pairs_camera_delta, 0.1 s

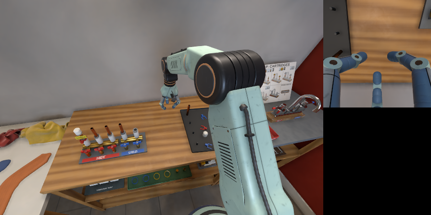R 41 -14 744, 0 72 69, -94 -23 24, 43, tips 0 -30 146, 26 15 147, -25 15 146. Base. Head -11 45. Camera 1561, 0 -71 -71

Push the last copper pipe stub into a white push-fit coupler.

position x=+47 y=-11 z=+28 rotation rx=+0.4 ry=-0.1 rz=+0.0 grip=+1 thumb thumb_x=+0 thumb_y=+0 thumb_z=+1 index index_x=+0 index_y=+0 index_z=-1 middle middle_x=+0 middle_y=+0 middle_z=-1 | base forward=+0 left=+0 turn_left=+0.0
